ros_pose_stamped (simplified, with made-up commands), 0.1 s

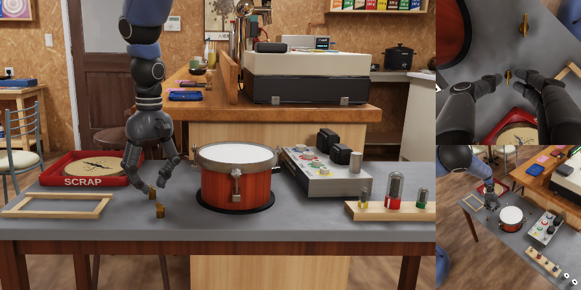R 425 -761 45, 0 0 -100, -1 100 0, 21, tips 0 -23 176, 15 21 178, -15 21 178. Base. Camera -358 -455 369, 82 -51 -27, -53 -85 1
pose: {position: {x: 0.4248, y: -0.7608, z: 0.0447}, orientation: {x: -0.005, y: 1.000, z: 0.001, w: 0.000}}
gripper: {position: 0.0212}
thumb: {thumb_x: 0.0000, thumb_y: -0.0228, thumb_z: 0.1762}
index: {index_x: 0.0152, index_y: 0.0213, index_z: 0.1778}
middle: {middle_x: -0.0152, middle_y: 0.0205, middle_z: 0.1780}
base: {forward: 0.0000, left: 0.0000, turn_left: 0.000}

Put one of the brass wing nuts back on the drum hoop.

pose: {position: {x: 0.4250, y: -0.7613, z: 0.0367}, orientation: {x: -0.007, y: 1.000, z: 0.000, w: 0.002}}
gripper: {position: 0.0138}
thumb: {thumb_x: 0.0000, thumb_y: -0.0188, thumb_z: 0.1762}
index: {index_x: 0.0152, index_y: 0.0173, index_z: 0.1778}
middle: {middle_x: -0.0152, middle_y: 0.0155, middle_z: 0.1780}
